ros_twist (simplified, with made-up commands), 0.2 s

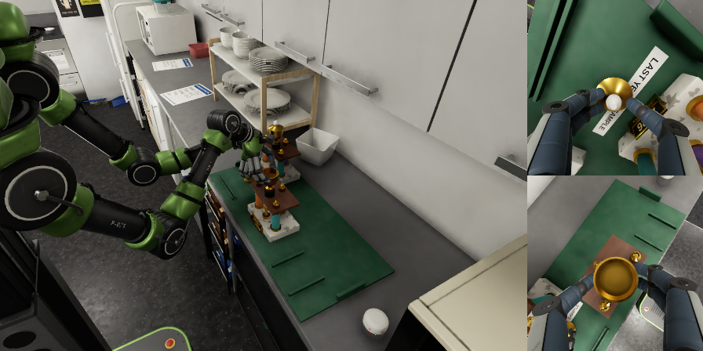R 627 3 1229, 29 -40 -87, -79 -61 1, 51, tips 0 -34 145, 12 33 147, -12 34 146. L 675 248 1045, 0 -1 -100, 89 46 0, 30, tips 0 24 145, 12 -23 146, -12 -22 146. Base. Camera 241 -701 1856, 36 70 -62, 89 -46 -1

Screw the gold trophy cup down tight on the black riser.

right_twist: {linear: {x: 0.001, y: 0.001, z: 0.002}, angular: {x: -0.03, y: 0.01, z: -0.14}}
right_gripper: {position: 0.036}
right_thumb: {thumb_x: 0.000, thumb_y: 0.000, thumb_z: 0.000}
right_index: {index_x: 0.000, index_y: 0.000, index_z: 0.000}
right_middle: {middle_x: 0.000, middle_y: 0.000, middle_z: 0.000}
left_twist: {linear: {x: 0.002, y: 0.001, z: -0.001}, angular: {x: 0.00, y: 0.00, z: 0.00}}
left_gripper: {position: 0.030}
left_thumb: {thumb_x: 0.000, thumb_y: 0.000, thumb_z: 0.000}
left_index: {index_x: 0.000, index_y: 0.000, index_z: 0.000}
left_middle: {middle_x: 0.000, middle_y: 0.000, middle_z: 0.000}
cmd_vel: {linear: {x: 0.000, y: 0.000}, angular: {z: 0.00}}
